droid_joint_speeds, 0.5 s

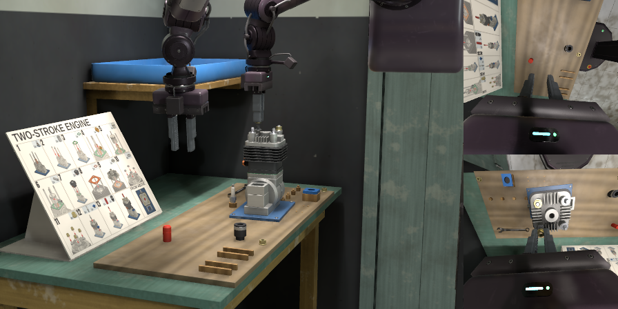R joints 109 49 -123 104 -69 7 -40, 472 -256 254, 1 0 -100, -5 100 0, 12. L joints 102 28 -120 90 -60 13 -114, 521 118 233, 1 -11 -99, -100 -5 0, 26. Torso joints 859. Base. Camera -92 1473 475, 34 -92 -17, -94 -35 0

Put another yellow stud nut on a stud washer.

[-0.04, -0.02, -0.01, -0.04, 0.02, 0.00, -0.01, 1.00, 0.00, 0.00, 0.00, 0.00, 0.00, 0.00, 0.00, 0.76, 0.000, 0.000, 0.000, 0.000]
